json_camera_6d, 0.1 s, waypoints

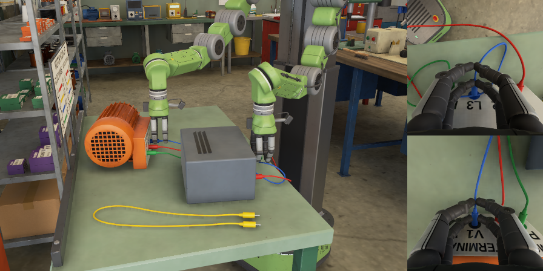R -152 11 1333, 1 93 37, 7 37 -93, 0, tips 18 -7 147, 18 8 147, -18 10 146, -18 -12 146. L 180 71 1171, 3 93 37, 11 37 -92, 0, tips 18 3 147, 18 -9 148, -18 -7 145, -18 6 145. Base. Camera 558, -1 -93 -37
{"right": {"position": [-0.152, 0.011, 1.333], "rotation": [0.997, -0.034, 0.066, 0.074, 0.371, -0.926], "gripper": 0.000, "thumb": [0.018, -0.007, 0.147], "index": [0.018, 0.008, 0.147], "middle": [-0.018, 0.010, 0.146], "ring": [-0.018, -0.012, 0.146]}, "left": {"position": [0.180, 0.071, 1.171], "rotation": [0.993, -0.068, 0.097, 0.115, 0.368, -0.923], "gripper": 0.000, "thumb": [0.018, 0.003, 0.147], "index": [0.018, -0.009, 0.148], "middle": [-0.018, -0.007, 0.145], "ring": [-0.018, 0.006, 0.145]}, "base": [0.000, 0.000, 0.000]}

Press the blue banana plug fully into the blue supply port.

{"right": {"position": [-0.154, 0.012, 1.333], "rotation": [0.998, -0.032, 0.058, 0.066, 0.371, -0.926], "gripper": 0.000, "thumb": [0.018, 0.013, 0.136], "index": [0.018, -0.020, 0.131], "middle": [-0.018, -0.016, 0.132], "ring": [-0.018, 0.013, 0.133]}, "left": {"position": [0.177, 0.070, 1.170], "rotation": [0.994, -0.050, 0.099, 0.111, 0.369, -0.923], "gripper": 0.000, "thumb": [0.018, -0.001, 0.145], "index": [0.018, -0.001, 0.145], "middle": [-0.018, -0.003, 0.144], "ring": [-0.018, 0.005, 0.144]}, "base": [0.000, 0.000, -0.002]}
